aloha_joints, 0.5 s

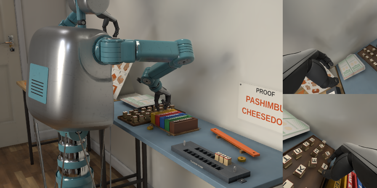R joints 98 24 -121 111 33 -67 122, 497 -64 61, 3 17 -99, 99 -14 0, 15, tips 15 25 124, 15 68 126, 7 43 74. L joints 108 58 -49 127 87 -112 63, 412 250 429, 0 0 -100, -100 0 0, 39, tips 15 -19 124, 24 -74 125, 6 -74 125. Torso joints 256. Base. Camera -729 -1403 589, 61 75 -24, 77 -64 -3
[1.885, 1.009, -0.854, 2.220, 1.527, -1.949, 1.107, 0.41, 0.015, -0.019, 0.124, 0.024, -0.074, 0.125, 0.006, -0.074, 0.125, 1.705, 0.414, -2.105, 1.943, 0.581, -1.162, 2.136, 0.16, 0.015, 0.025, 0.124, 0.015, 0.068, 0.126, 0.007, 0.043, 0.074, 0.256, 0.000, 0.000, 0.000]

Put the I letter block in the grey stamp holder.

[1.888, 1.008, -0.853, 2.218, 1.528, -1.951, 1.107, 0.41, 0.015, -0.019, 0.124, 0.024, -0.073, 0.126, 0.006, -0.074, 0.125, 1.662, 0.390, -2.126, 1.886, 0.540, -1.137, 2.157, 0.09, 0.015, 0.030, 0.124, 0.015, 0.063, 0.126, 0.007, 0.044, 0.074, 0.255, 0.000, 0.000, 0.000]
